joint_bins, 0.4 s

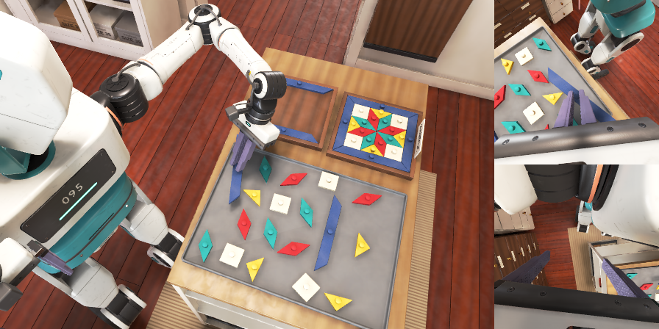R joints 123 50 -69 135 -41 104 -85, 213 -181 226, 0 0 -100, 0 100 0, 128. L joints 96 93 -87 120 -64 92 -75, 301 338 80, -10 -37 -93, -97 25 0, 14. Torso joints 313. Base. Camera 599 -67 936, -28 42 -86, 83 56 1

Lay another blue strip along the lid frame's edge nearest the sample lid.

128 128 128 127 128 128 128 255 142 159 126 122 119 121 185 17 127 128 128 128
